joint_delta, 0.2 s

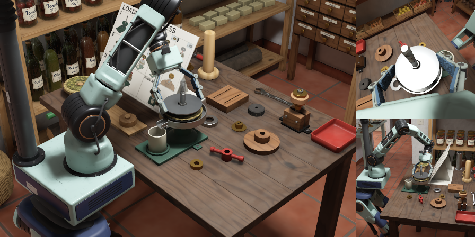R joints 20 39 56 111 -54 95 -14, 396 -13 136, -17 -68 -71, -97 25 -1, 123. Torso joints 305. Base. Camera -675 -991 1059, 61 57 -56, 68 -73 0

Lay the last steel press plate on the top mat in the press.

R496506494504496494507511 B500500500
